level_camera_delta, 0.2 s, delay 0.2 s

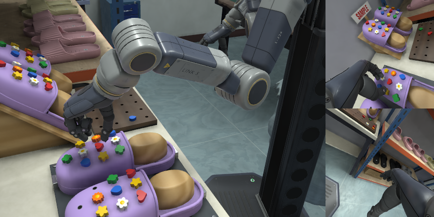R 201 511 1245, 0 100 0, -100 0 -9, 96, tips 15 -12 123, 21 106 124, 4 106 125, -13 107 122, -28 104 102. L -135 396 561, 5 100 6, 96 -3 -26, 24, tips 15 -27 124, 23 -66 126, 6 -67 125, -10 -40 66, -21 -39 60. Base. Camera 523, 0 51 86, 100 -1 0

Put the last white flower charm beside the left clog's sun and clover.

R500500500500500500500 L505506604499500501501t500501500i500500500m500500500r500500500l500500500 B500500500
